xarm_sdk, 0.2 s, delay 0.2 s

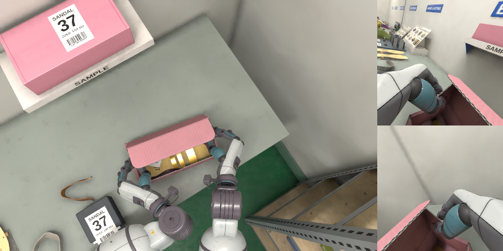R 560 -563 153, 82 10 -56, 17 -98 7, 0, tips 24 46 153, 31 66 156, 6 60 152. L 598 -291 154, 77 -29 -56, -39 -92 -5, 0, tips 23 -47 153, 29 -66 154, 6 -61 153. Base. Camera 392 -375 1245, 21 -12 -97, -49 -87 0
right.set_servo_cartesian([560.0, -563.2, 152.8, 173.3, -55.8, 15.2])
right.set_gripper_position(0)
right.move_thumb(24.2, 46.2, 153.2)
right.move_index(30.5, 65.8, 155.7)
right.move_middle(5.7, 60.5, 152.1)
left.set_servo_cartesian([598.1, -291.0, 154.3, -174.6, -55.6, -27.4])
left.set_gripper_position(0)
left.move_thumb(23.4, -46.8, 152.6)
left.move_index(28.7, -66.4, 154.5)
left.move_middle(6.1, -61.4, 152.8)
base.move(0.0, 0.0, 0.0)

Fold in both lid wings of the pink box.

right.set_servo_cartesian([542.9, -556.4, 114.1, 161.2, -66.5, 27.1])
right.set_gripper_position(4)
right.move_thumb(25.0, 82.3, 136.1)
right.move_index(27.7, 36.6, 141.1)
right.move_middle(6.7, 56.4, 150.1)
left.set_servo_cartesian([576.7, -293.5, 113.4, -163.5, -66.1, -38.3])
left.move_thumb(23.5, -80.7, 136.6)
left.move_index(28.8, -40.3, 142.3)
left.move_middle(6.5, -55.3, 149.7)
